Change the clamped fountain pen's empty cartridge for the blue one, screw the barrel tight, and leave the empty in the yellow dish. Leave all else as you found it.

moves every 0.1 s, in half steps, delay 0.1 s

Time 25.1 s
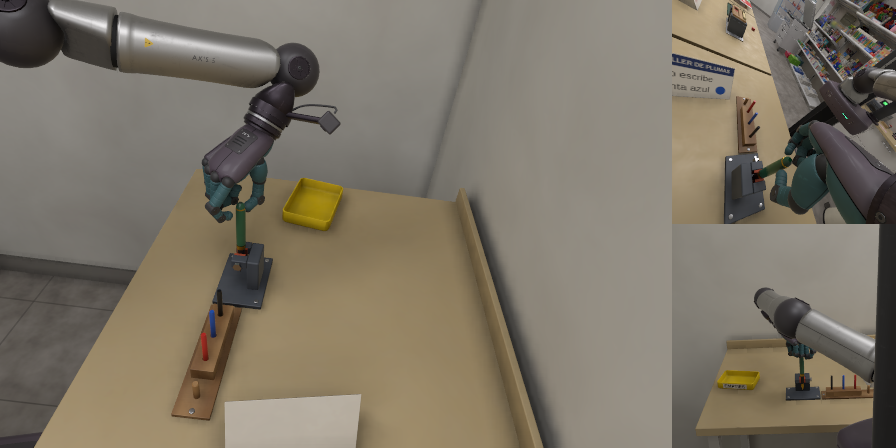C538 R477610392496600495437494423013t517527606i517567607m506543574r490540566l478539559e409549399

R498498496502496499500t500505500i500495500
hold
R498498496500496500500i500495500
R498500496500490500500t500497500i501495500
R498500496500478500500i501495500
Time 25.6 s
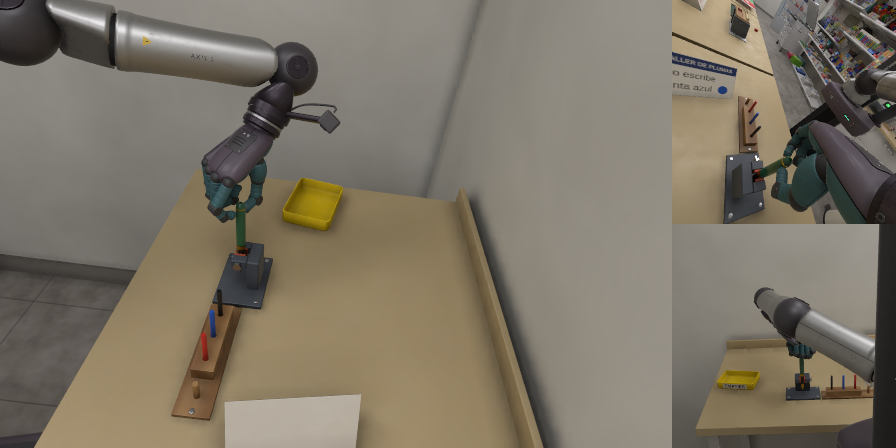C538 R477610392497600495439494421006t517531607i518562608m506543574r490540566l478539559e408549399

R498498496500438500500i500495500
R497498495500396500500i500495500e396462551
R497496495500364500500t500501499i500499499
R499496494499350498500t501506498i501495497m500500498r500500498l500500499
R502496495499346498500t501511496i502491494m500500497r500500497l501500497
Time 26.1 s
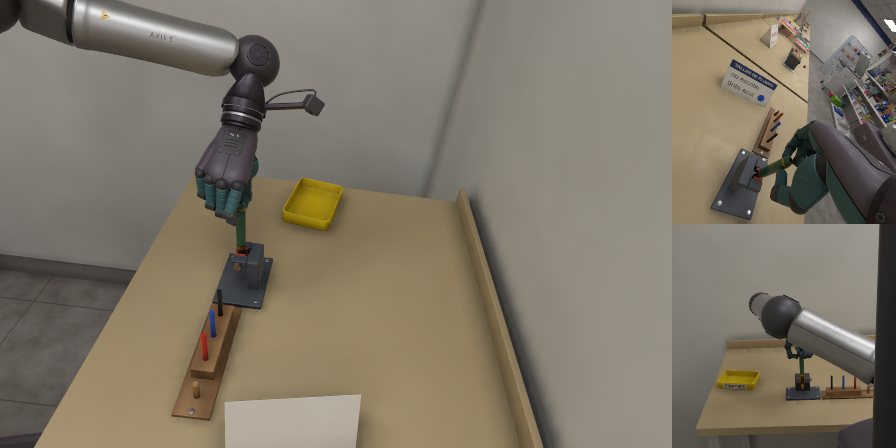C538 R477611391500600495493495400007t517529606i518558608m506543574r490540566l478539559e394543406

R502496495499346498500t502513494i503488492m500500497r500500497
R501496497499346498500t501511495m500500497r500500497
R501498497498348496500t501513494i503486492m500500497r500500497l501500498
R501498497498362496500m500500497r500500497l500500498
R500500500501380497500i503485491m500500497r500500497l500500498
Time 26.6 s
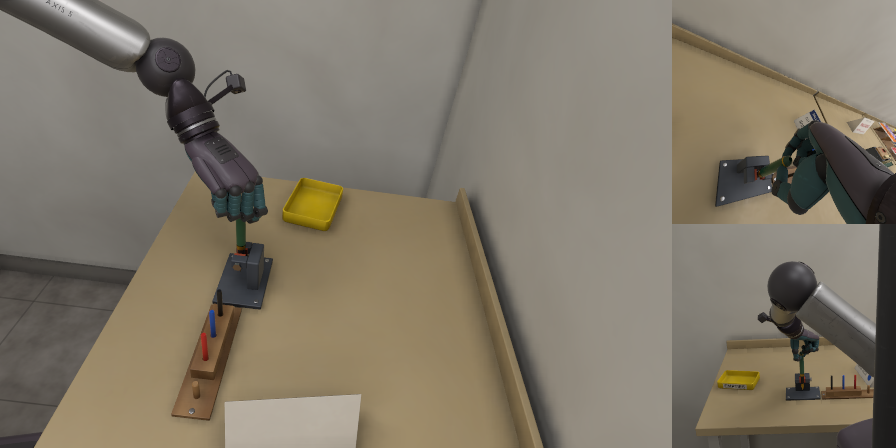C538 R478610391504600498586496449003t518533606i518558608m507543569r490540561l479539556e374520400

R500500500501396497500m500500497r500500497l500500498
R500500500501414497500e569428357
R498500501501428497500m500500497r500501498l500501498
R498500501502440499500e563466376
R498500501500446500500
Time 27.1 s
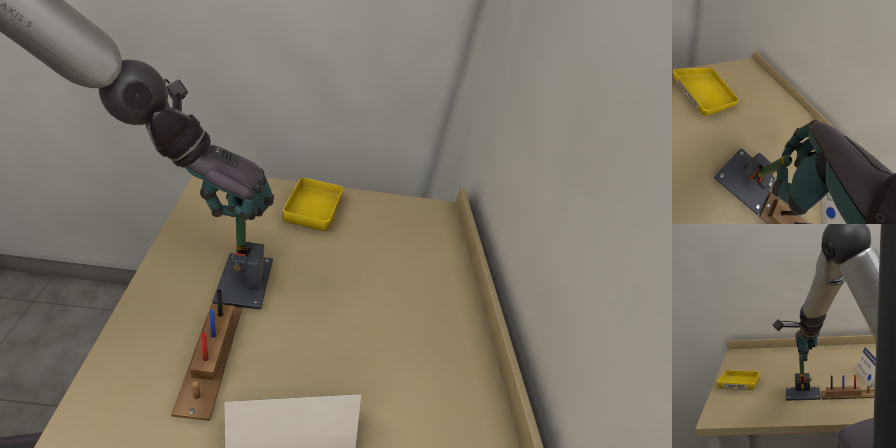C538 R479610391505600501599494515002t518533606i519558608m507543565r490540558l479540553e385501371

R498500501500448500500m500501499r499501499l500501499
R498500501500448500500
R498500501503444501500
R498500501503442501500m500501499r500501499l500501499e567522361
R496500502503440501500
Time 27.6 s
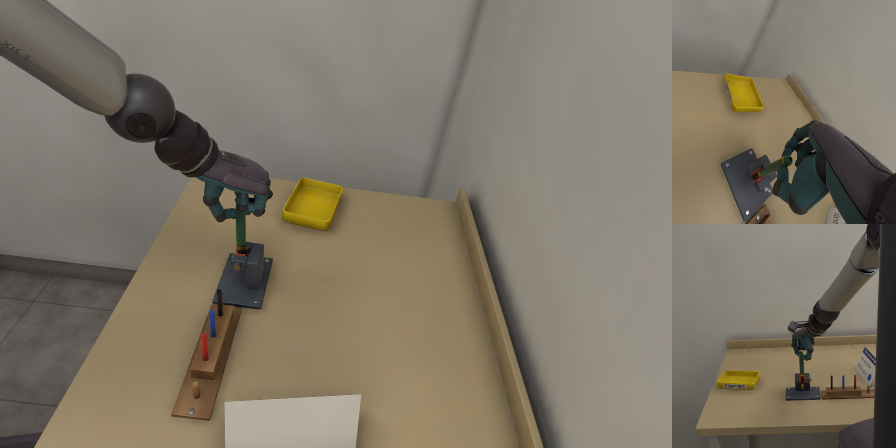C538 R479610391505600502585495552003t517533606i519558608m507544563r490541557l478541552e398498345

R496500502503440501500
R496500502503436501500e558550390
R496500505502410504500
R496500505502382504500
R496498505504358503500
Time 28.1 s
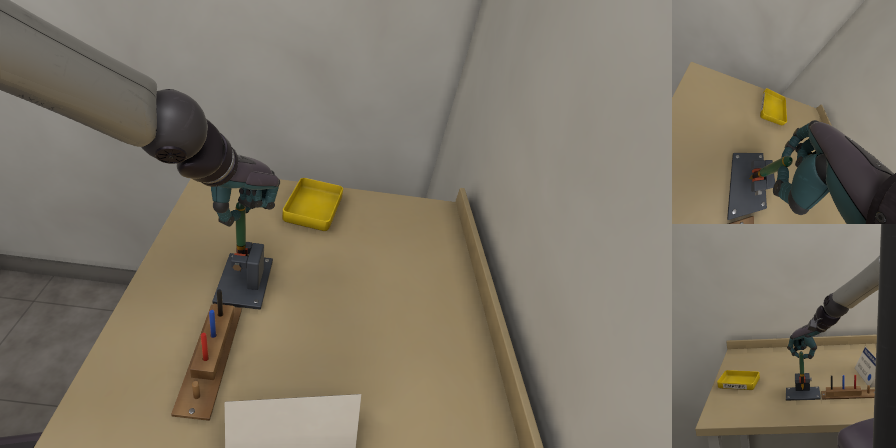C538 R480610392503600504549495587003t516533606i519558609m507545563r490542556l478542551e410507321

R494498506504350503500
R493500504503348501500
R490500503501346502500
R489500501501346502500
R489500501500346504500
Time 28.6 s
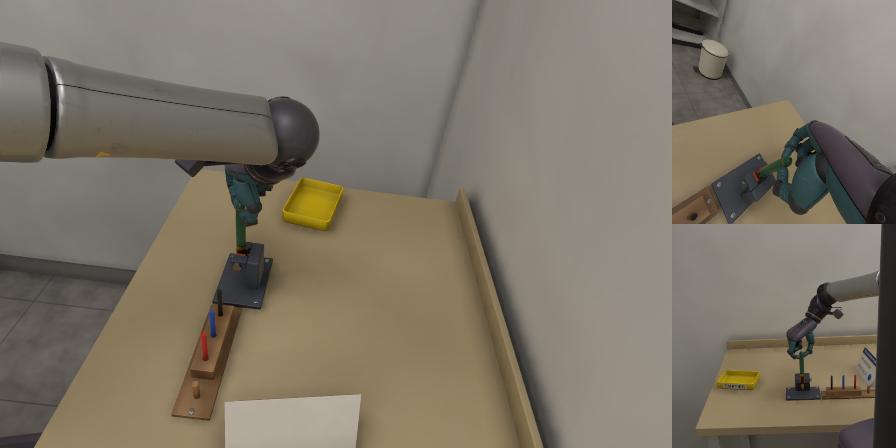C538 R479610393498600504437495577003t517533607i519558609m507545563r490542556l478542551e434537318

R490502498499346503500
R489500497497356504500
R491500496497396504500
hold
R494500497
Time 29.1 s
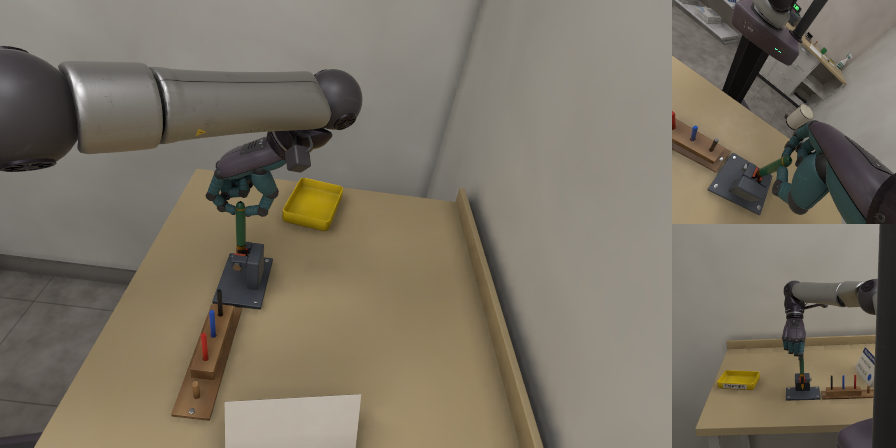C538 R478610393495600501400495503003t518533607i519558609m507545563r490542556l478542551e440548341

hold
hold
hold
R496498497500500500500
hold
hold
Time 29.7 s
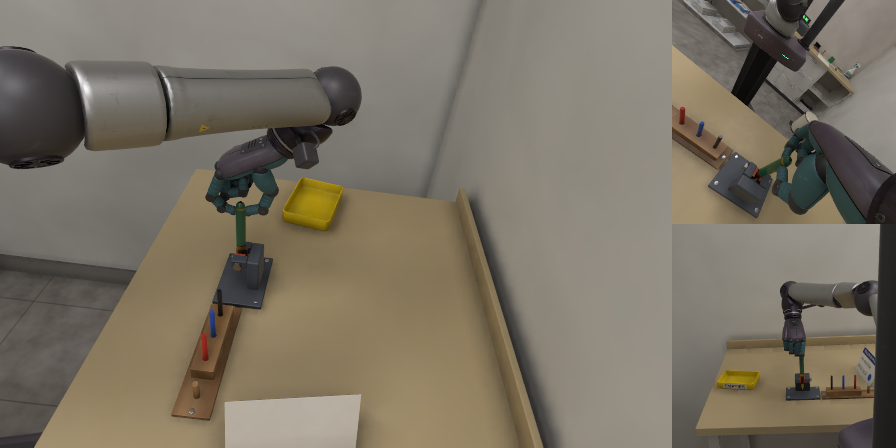C538 R478610393495600501400495498003t518533607i519558609m507545563r490542556l478542551e440549344

hold
R497498499500500500500
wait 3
R496500497499504503500t501509496i502489494r500501500
R495500496497506504500t500503499i500496499r500501500
R494500494497506504500t500499500i499501500r500499500
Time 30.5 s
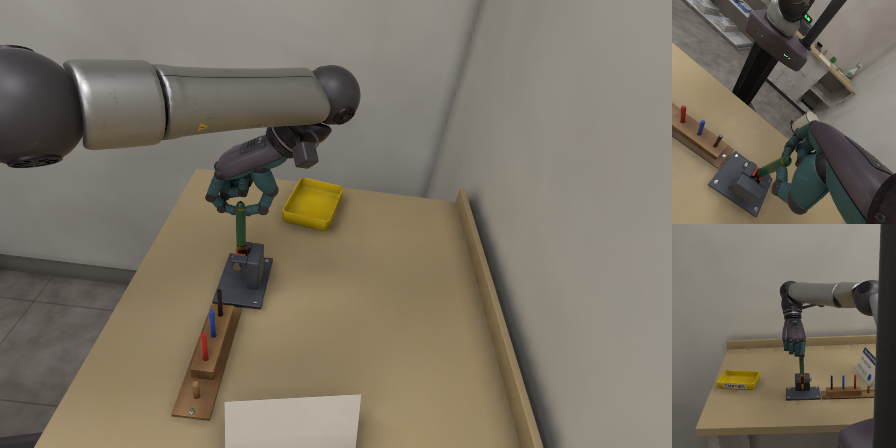C538 R478610393496600501400496498003t518533607i520558609m507545563r490542556l478542551e440549344

R494502494497506504500t500496500i499503500r500499500
R495500496498510501500t500494500i499507499m500500501
R497500495498524501500t499492500i498510499m500499505r500499502l500499501
R500498496500564500500t499493500i498507499m500498507r500499506l501498505
R502498495500606500500t500500499i499503499m500498508r500499505l500498504
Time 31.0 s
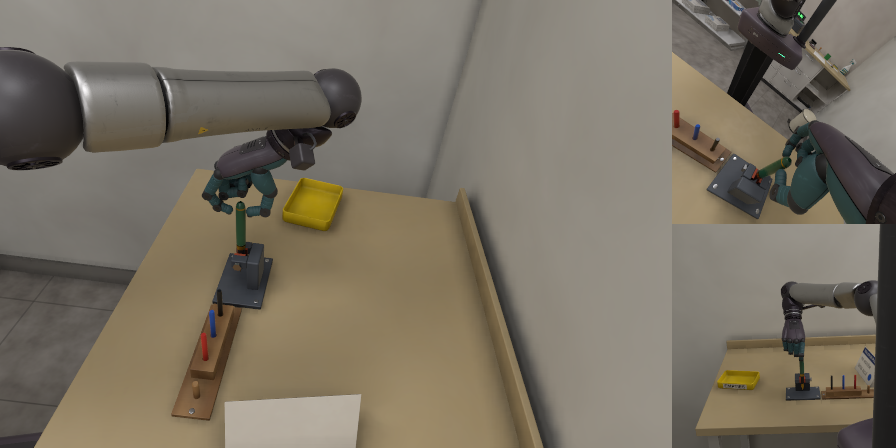C538 R478610393494600500400494504013t518527607i519564608m507545564r490541556l478542551e440549342

R503496494501636502500m500500506l501498506
R502494495503650501500t500504500m500501504r500500502
R503494496503654501500m500501503r500500502l501499504
R502496495503656501500r500500502
R501496493503656501500r500500502
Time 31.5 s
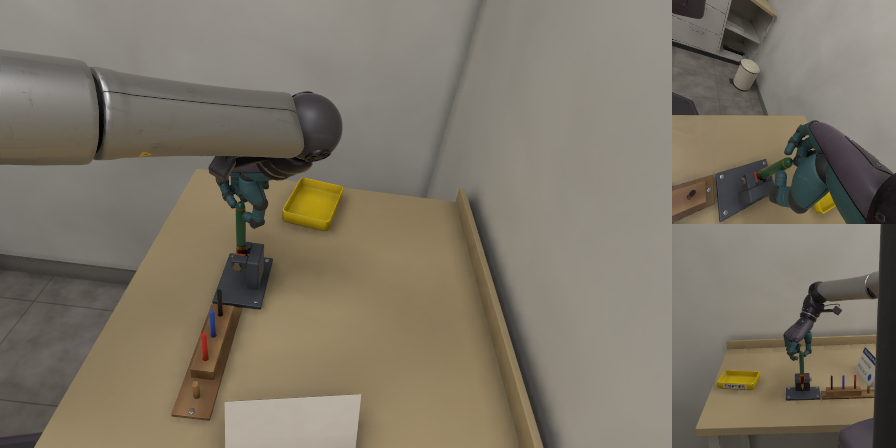C538 R479610393497600504441495580013t517527606i518567607m507544573r490540563l479539558e433536318

R500498491503654501500r500500502
R498500492502650499500r500500502
R498502492500644500500
R498500492502620499500
R497498490501592497500
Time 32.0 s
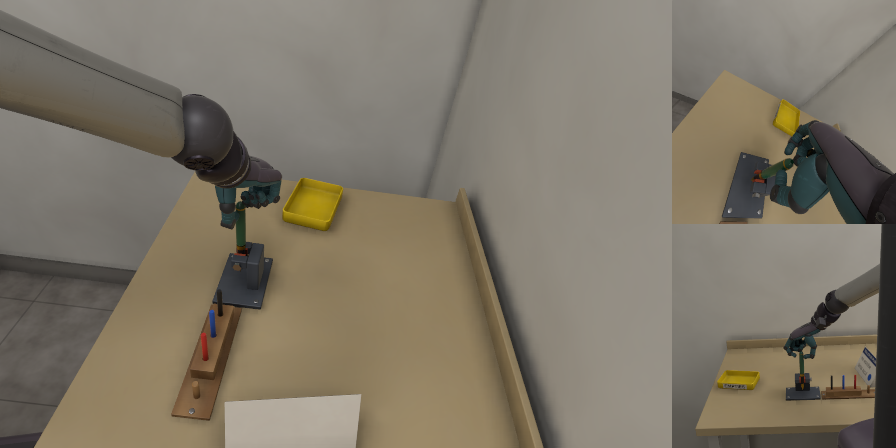C538 R479610393501600505544495590013t517528607i518567607m507544574r490540566l479539559e414511317

R495498491501570497500m499499501
R496498493501560497500
R496498497501556497500e443474616
R498496496499554498500m500499500
R499496498499554498500
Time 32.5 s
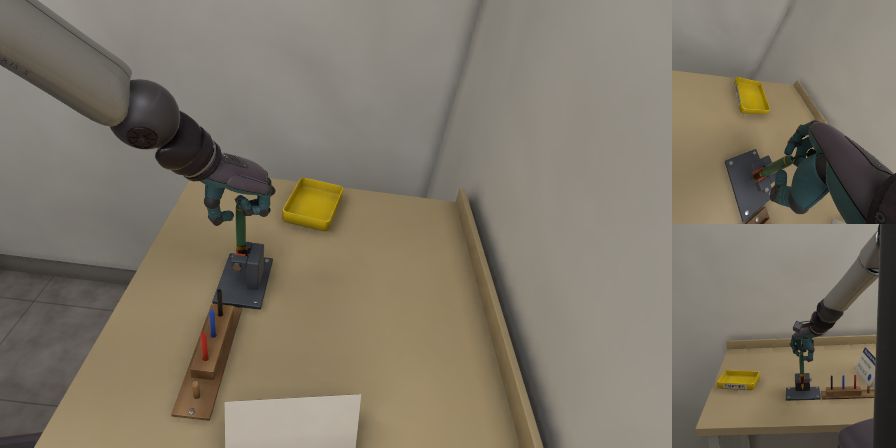C538 R479611391504600504585495553013t517528607i518567607m506544575r490540566l479539559e400499340

R497496499500554500500
R497494499499554498500e431514631
R499492498499552498500
R498494496499552498500m500501499
R498494496499562498500e436544622
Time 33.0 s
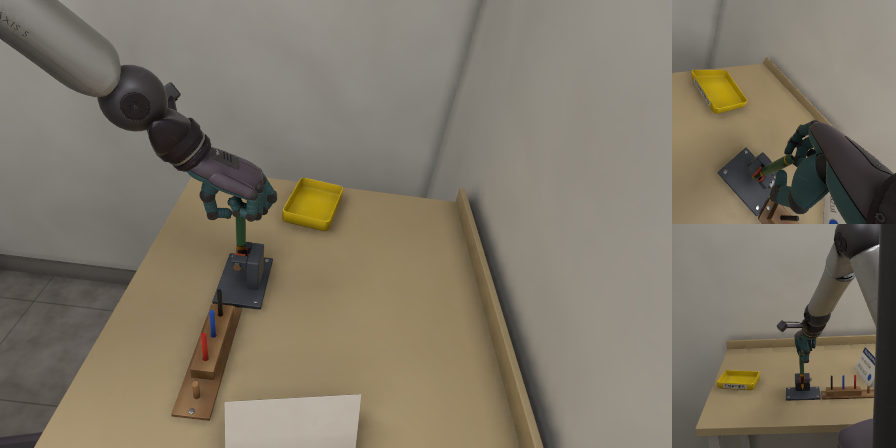C538 R479611391505600502598495518012t517528607i518567607m506543575r490540566l479539559e387500366

R496496497497580499500
R497494499497600499500
R496494502499620498500
R496494502499636498500
R495496503499646498500
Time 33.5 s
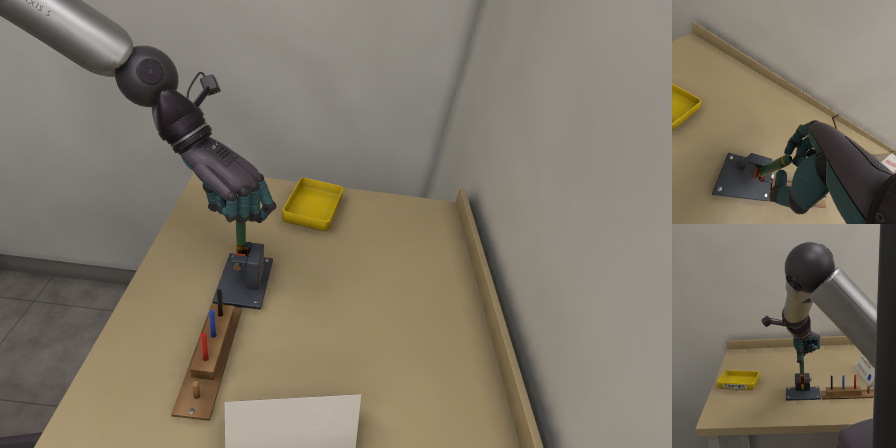C538 R478611391504600499591496459013t517528607i518567607m506544574r490540566l479539559e374514394

R493498504497652499500
R492500502498654501500
R492500502499654503500
R494502501499654503500
R496500502500652504500
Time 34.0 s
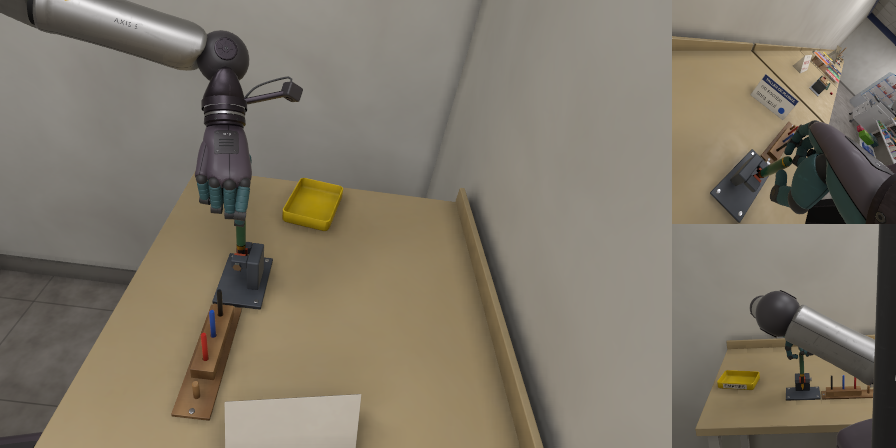C538 R478610392502600495507495400013t517528607i518567607m506544574r490540566l479539559e387539407

R496500500500618504500
R496498497500570504500
hold
hold
hold
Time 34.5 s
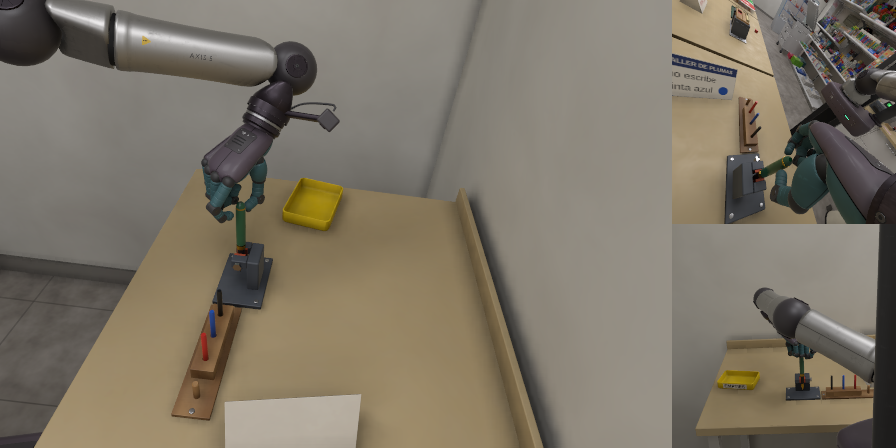C538 R477610392497600495438494422013t517528607i518567607m506544574r490540566l479539559e408549399

hold
R498498496
Rt500502499i500498500
Rt500505500i500495501
R498498496500496500500i500495500
Ri500495500
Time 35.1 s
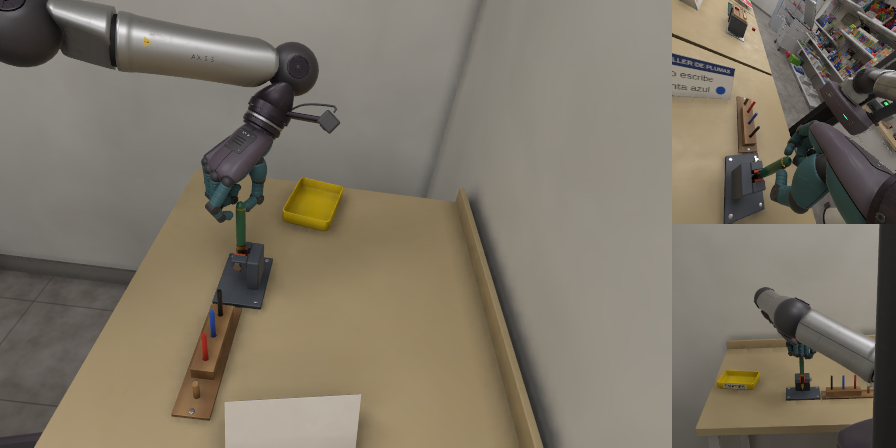C538 R477610392497600495437494423010t517529606i518566608m506544574r490540566l479539559e409549399

Rt500497500i501494500
R498500496500494500500
R498500496500486500500i500495500
R498500496502450499500i500494500
R498498496502406499500i500499499
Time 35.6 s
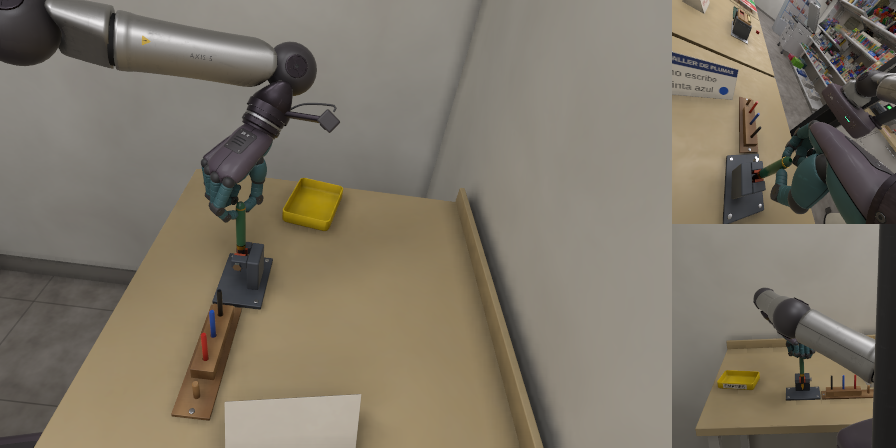C538 R477610392497600495441494420008t517528607i518558608m506544574r490540566l479539559e408549400

R497496495500370500500t501505498i501496497r500500499l500501499
R500496496500352500500t501510496i502492494m500500497r500500497l500501498e353428539
R502496495497346499500t502514494i503487492l501500497
R502496495497346499500m500500497r500500497l501500497
R503496496498344496500t501512494i503485491m500500497r500500497
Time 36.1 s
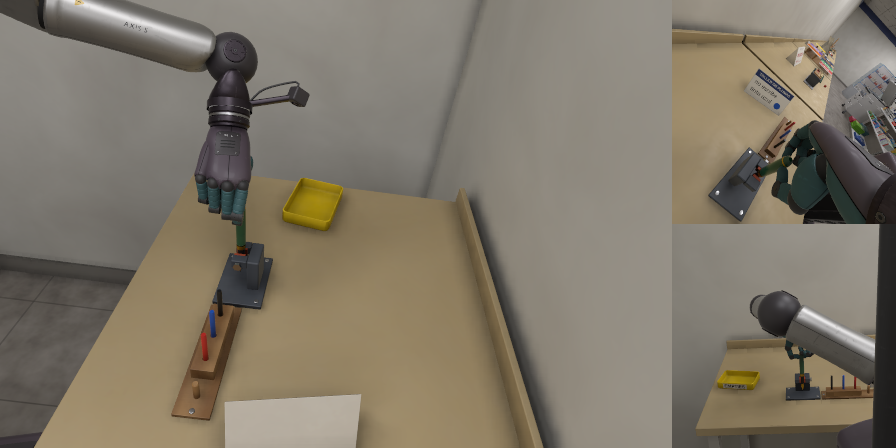C538 R478611391501600496520496402003t518532606i518557608m506544572r490540563l479539558e384537407

R503496496499346498500t501512494m500500497r500500497l500500498
R501498497499358498500m500500497r500500497l500500498
R502500499499376498500m500500497r500500497l500500498
R500500500501390497500
R499500503501406497500m500500497r500501498l500501498
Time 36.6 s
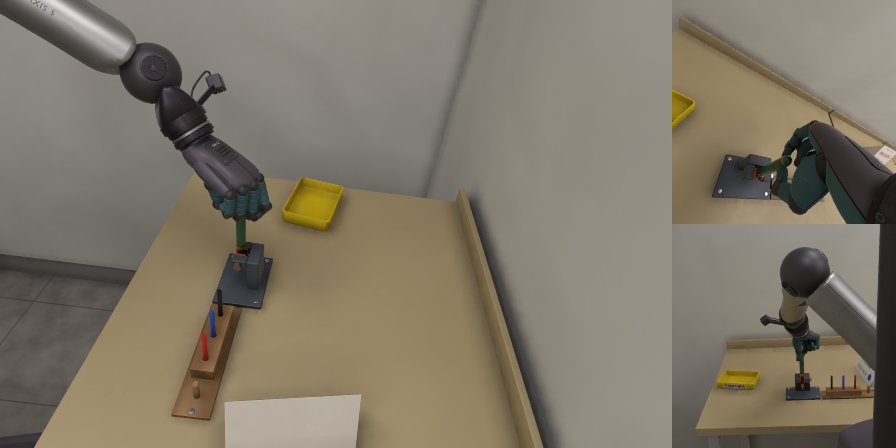C538 R479610391504600498595496469003t518533606i519558609m506544567r491540559l479539554e376511391

R499498503501424497500e568442363
R498500501502438499500m500500497
R496500502502444499500m500501498r499501499l500501499
R496500502502446499500e564486373
R496500502502448499500
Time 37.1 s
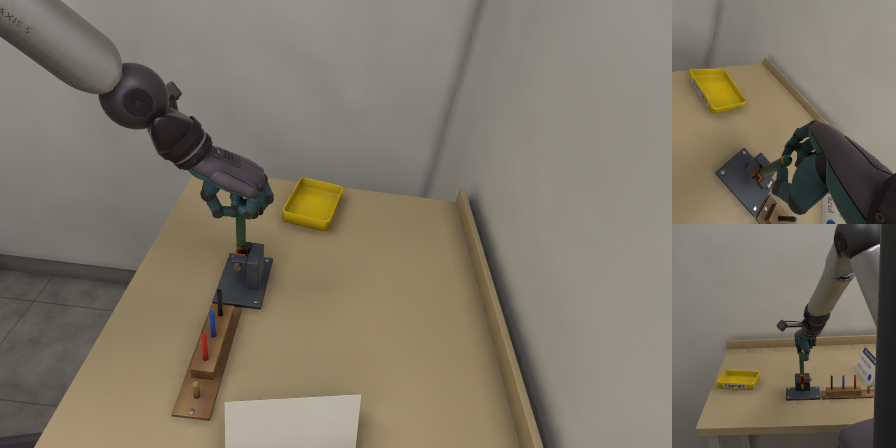C538 R479610391505600501597495525003t518533606i519558609m506544563r490541557l479541552e390499361

R496500502501446502500r500501499l500501499
R496498502501444502500e565520366
R496498502501440502500e563530372
R496498502503440501500
R495498503503438501500e557544393
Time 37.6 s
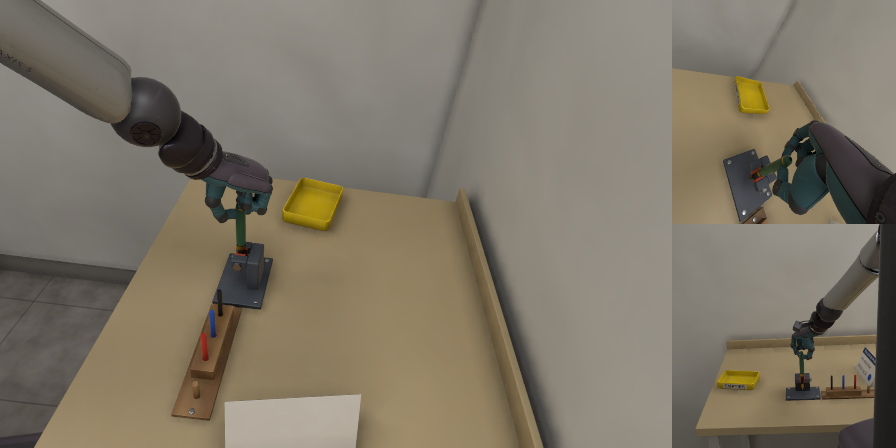C538 R480610391505600503576495564003t517533606i519558609m506545563r490542556l478542551e405502331

R496496505504418503500
R494496506504390503500
R494494506504364503500
R494492506504352503500e605632454
R493492504503346501500
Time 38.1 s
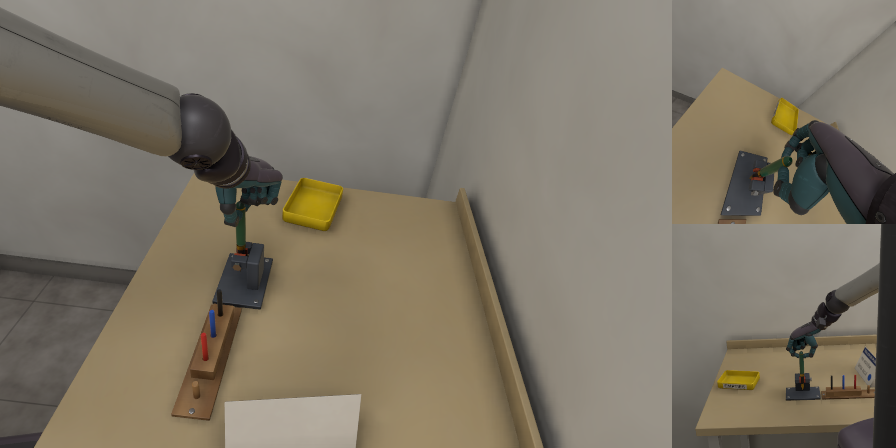C538 R480610392502600504526495597003t516533606i519558609m506545563r490542556l478542551e417515313

R492492502501348502500
R491492500502382504500
R493492499500430504500
hold
hold
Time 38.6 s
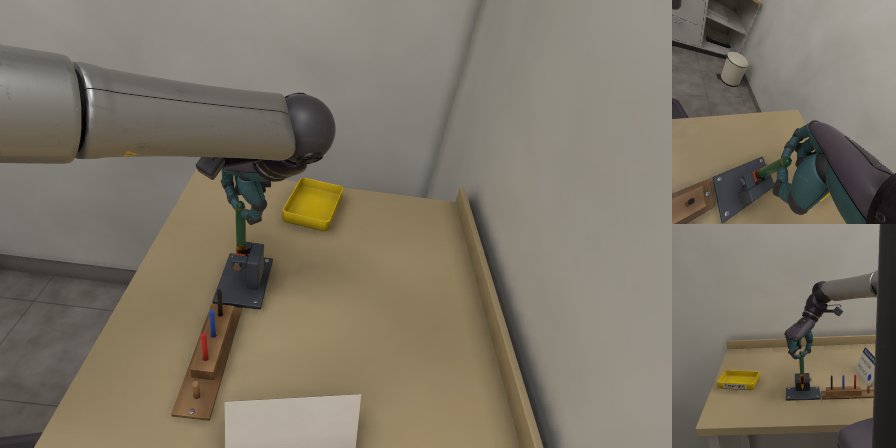C538 R479610393497600505438495578003t517533607i519557609m506545563r490542556l478542551e434536318

hold
hold
R497498499500500500500
hold
hold
Rt503512492r500501500
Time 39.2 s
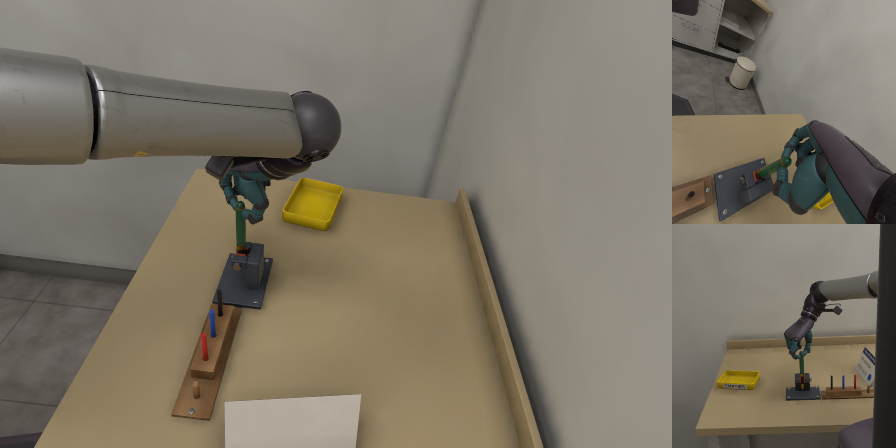C538 R479610393497600504434495575003t517533607i519557609m506545563r490542556l478542551e434537320

R497498499500500500500
hold
hold
hold
R496496497501502502500t502511495i502487492
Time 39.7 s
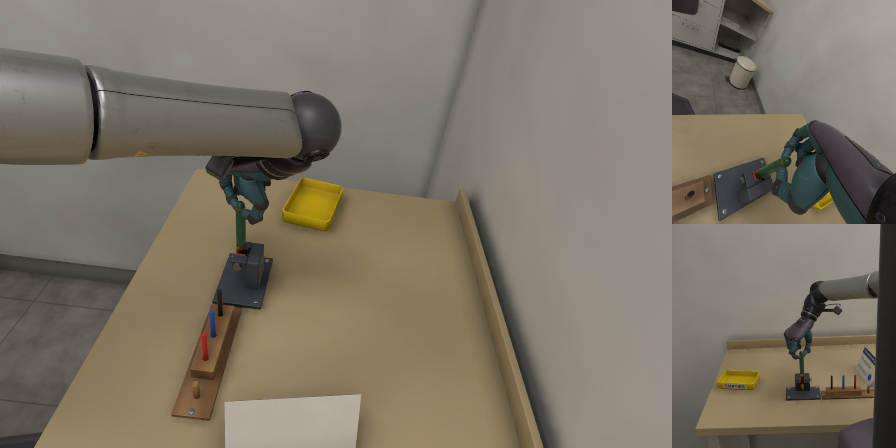C538 R479610393497600504434495575003t518533607i519557609m506545563r490543556l478542551e435537320

R494492497499506503500t501505498i501494497
Rt500499500i500501500
R494494497499504503500t500497500i501503500
R494498497501510502500t500495500i500505499
R496502497501522502500t500492500i499510499m500499504r500498503l500499503
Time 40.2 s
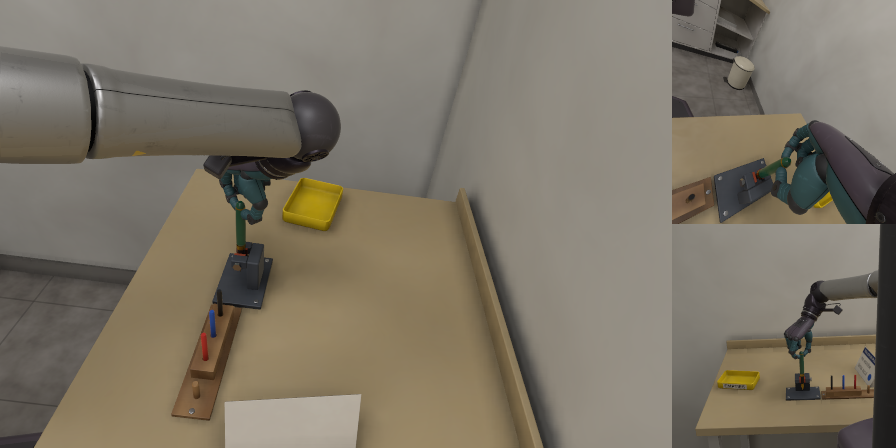C538 R479609393496600504436494577006t518531608i519558609m506545563r490543556l478542551e434537319

R501504497500564500500t499493500i498508499m500499506r500497504
R503504496500606500500t499498499i499504499m500500506r500498506l501498506
R501500493500636500500t499503499m500500506l500499503
R500498491500648500500t500504499m500500505l500500503
R500500491500652500500m500499504r500500502l500500502
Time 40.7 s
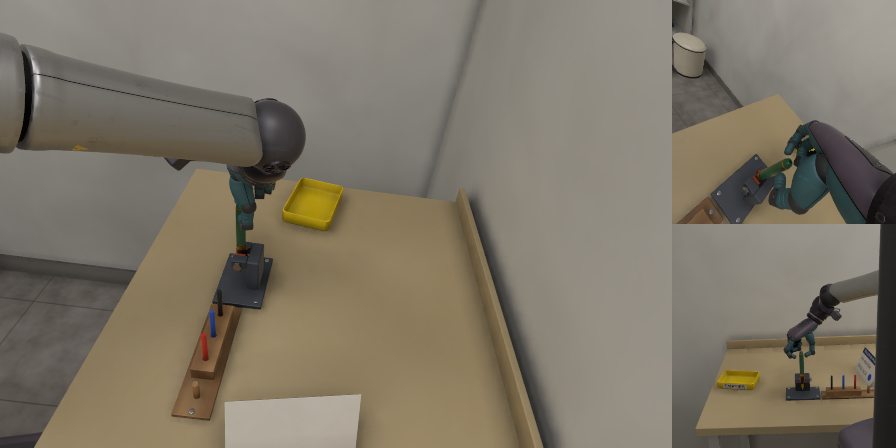C538 R479610393498600505481494598016t517524607i518567608m506544570r490540562l478540556e426527311

R498500492500648500500m500500503r500500502
R498498492501622497500r500500502
R497498490501592497500m500500502r500500502l501500501
R498498492501568497500r500500502
R497498495501558497500m500499501
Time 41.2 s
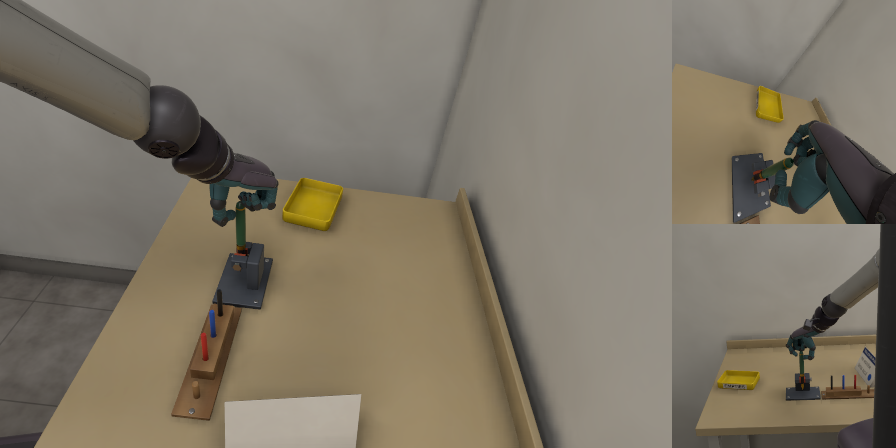C538 R479610392503600504568495573013t517527607i518567608m506544574r490540565l478540558e407503327

R496498497499556498500l500499501e443474618
R496496497499554498500
R496496497499554498500
R498496496499554498500
R499494498499554498500e431514636
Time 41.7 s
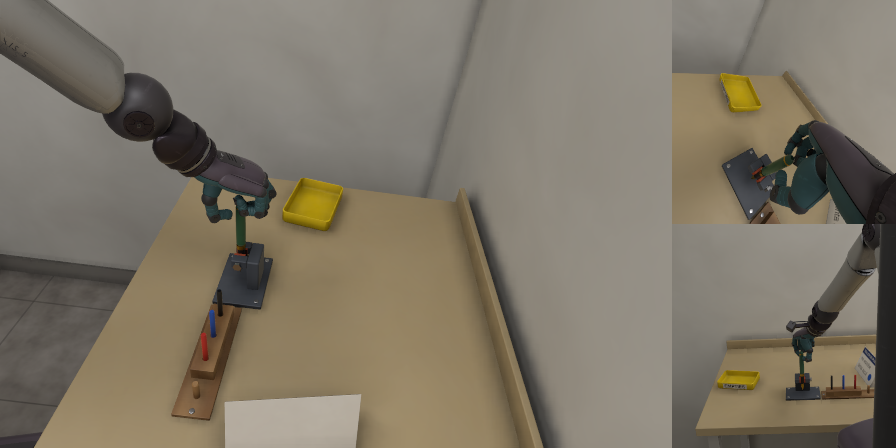C538 R479611391504600503592495539013t517527607i518567608m506544575r490540566l479539559e395498350

R499494498499554498500
R499494498499552498500e437532617
R497496499499562498500m500500499e436546622
R496496497497582499500
R497494499497602499500
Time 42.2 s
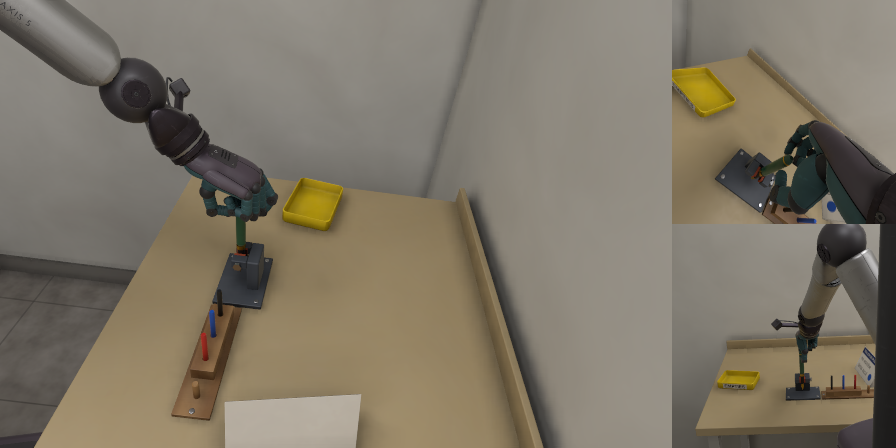C538 R479611391505600501600495501013t517527607i518567608m506543575r490540566l479539559e382503376

R496494500499622498500
R496494502499636498500
R495496503499648498500
R495498503497652499500
R492502502498654501500
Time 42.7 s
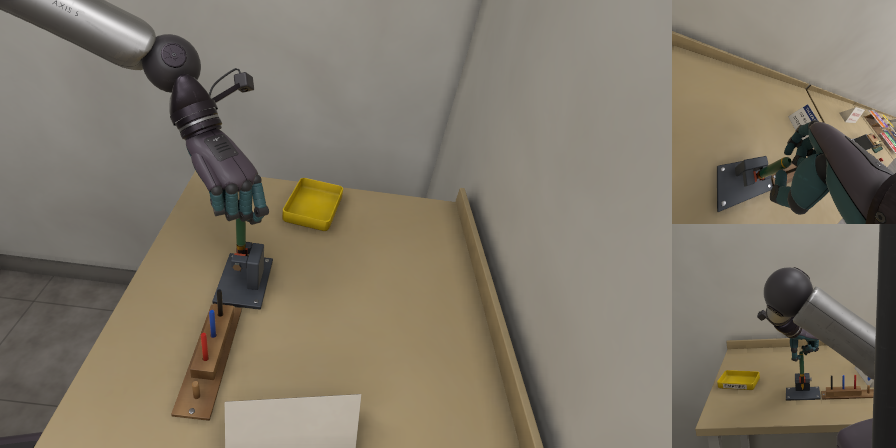C538 R478610391504600497565495424013t517527607i518567608m506543574r490540566l479539559e374526404

R492504502499654503500
R494504501500654504500
R496502500500652504500
R496500497500614504500
R495498496500566504500
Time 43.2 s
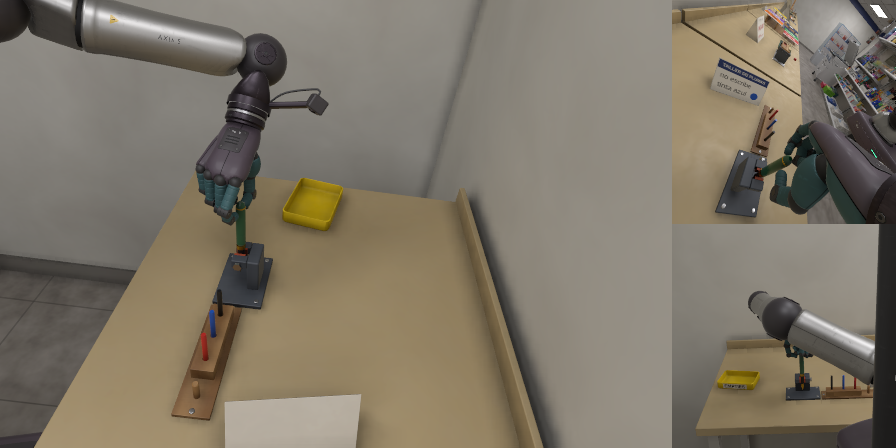C538 R478610392500600494461495408013t517527607i518567608m506543574r490540566l479539559e400546404

hold
hold
hold
hold
hold
